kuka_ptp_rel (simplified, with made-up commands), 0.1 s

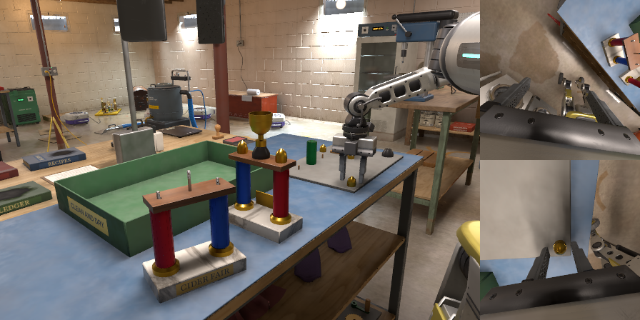R joints 98 119 -124 121 -108 70 -63, 194 -475 887, 0 1 -100, -94 34 0, 42. L joints 138 54 -108 95 -61 109 -139, 396 289 1262, 0 0 -100, 0 -100 0, 110. Torso joints 476. Base. Camera 316 516 1245, 19 -93 -30, -98 -19 -3

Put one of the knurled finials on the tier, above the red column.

R: PTP_REL {A1 0.12, A2 -0.54, A3 -1.16, A4 -0.60, A5 -0.38, A6 -1.03, A7 0.22}
L: PTP_REL {A1 -0.09, A2 0.05, A3 -0.04, A4 0.10, A5 -0.07, A6 -0.12, A7 0.01}
SET_torso({t1 0.9})
